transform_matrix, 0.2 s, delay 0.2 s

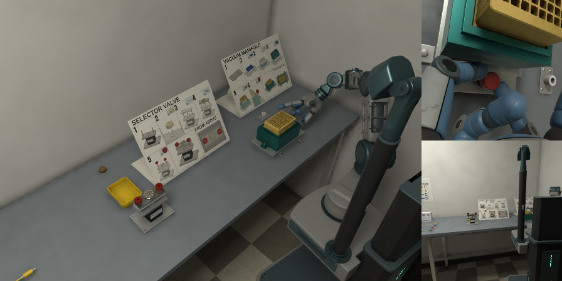R 513 -176 54, 24 60 -77, 93 -37 0, 17, tips 0 -20 158, 126 0 136, 0 16 158, 23 0 98. Base. Camera -357 909 1131, 61 -43 -67, -57 -82 1
matrix: 0.283 0.929 0.238 0.513 0.711 -0.370 0.598 -0.176 0.644 0.000 -0.765 0.054; gripper: 0.017; thumb: 0.000 -0.020 0.158; index: 0.126 0.000 0.136; middle: 0.000 0.016 0.158; ring: 0.023 0.000 0.098
base: 0.000 0.000 0.000

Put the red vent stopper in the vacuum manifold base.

matrix: 0.284 0.929 0.239 0.513 0.711 -0.371 0.598 -0.176 0.644 0.001 -0.765 0.049; gripper: 0.002; thumb: 0.000 -0.012 0.155; middle: 0.000 0.002 0.151
